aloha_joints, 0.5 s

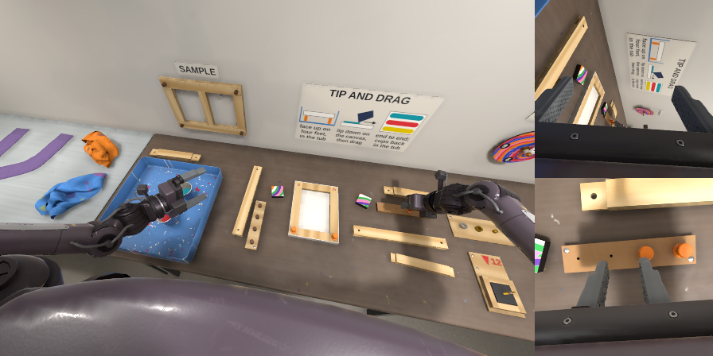R joints 37 55 -52 66 -47 -18 -101, 574 -429 70, 37 1 -93, 2 -100 -1, 34. L joints 52 85 -117 109 41 15 154, 444 287 203, 79 -55 -26, 21 -15 97, 110. Torso joints 906. Base. Camera 126 13 766, 56 11 -82, 19 -98 0
[0.902, 1.477, -2.037, 1.900, 0.712, 0.256, 2.684, 1.00, 0.650, 0.952, -0.903, 1.149, -0.821, -0.316, -1.769, 0.31, 0.906, 0.000, 0.000, 0.000]

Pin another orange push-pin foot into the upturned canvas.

[0.901, 1.478, -2.038, 1.900, 0.714, 0.256, 2.683, 1.00, 0.710, 0.897, -0.921, 0.972, -0.813, -0.261, -1.864, 0.31, 0.906, 0.000, 0.000, 0.000]
